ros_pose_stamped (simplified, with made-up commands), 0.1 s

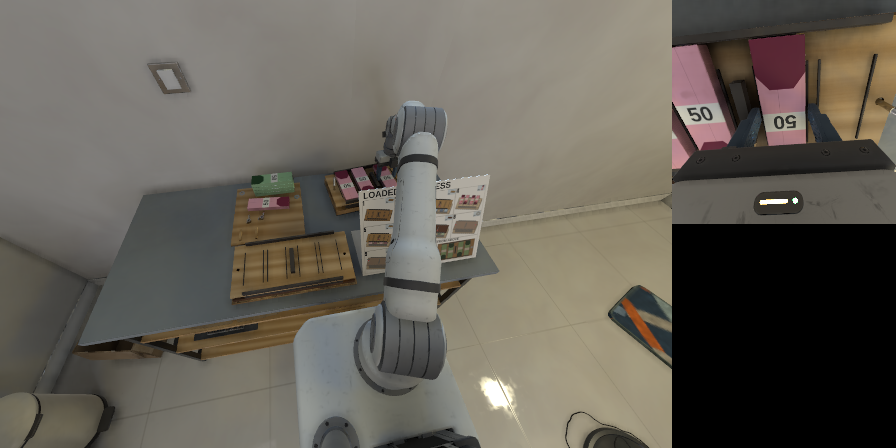R 714 -212 75, 0 0 -100, 10 -100 0, 61. Base. Head -10 53. Camera -3 137 755, 59 -11 -80, -18 -98 0
pose: {position: {x: 0.7143, y: -0.2120, z: 0.0754}, orientation: {x: -0.999, y: -0.048, z: 0.000, w: 0.001}}
gripper: {position: 0.0612}
base: {forward: 0.0000, left: 0.0000, turn_left: 0.000}
head: {pan: -0.178, tilt: 0.929}

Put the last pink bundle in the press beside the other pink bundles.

pose: {position: {x: 0.7139, y: -0.2048, z: 0.1061}, orientation: {x: -0.999, y: -0.048, z: 0.000, w: 0.000}}
gripper: {position: 0.0616}
base: {forward: 0.0001, left: 0.0000, turn_left: 0.000}
